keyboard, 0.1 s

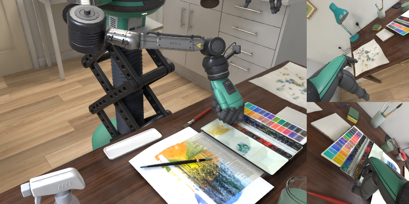R 209 486 654, -13 98 16, 62 21 -75, 10, tips 18 29 107, 17 65 108, 7 43 74, -10 40 66, -22 39 60. L 420 271 1098, 0 100 0, -72 0 69, 96, tips 15 12 123, 21 -106 124, 4 -106 125, -13 -107 122, -28 -104 102. Base. Camera 1270, 0 55 84, 100 0 0

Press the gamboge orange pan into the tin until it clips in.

R> f1 x1
